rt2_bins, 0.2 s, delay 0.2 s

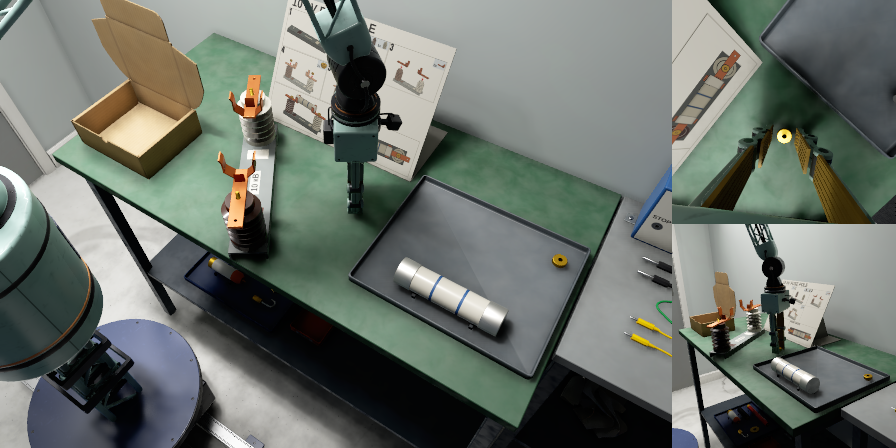R 566 -468 25, 0 0 -100, -84 -54 0, 44. Base. Camera -73 -871 918, 49 35 -80, 55 -83 -3

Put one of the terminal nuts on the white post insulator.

0 127 129 128 128 128 128 191 128 128 128
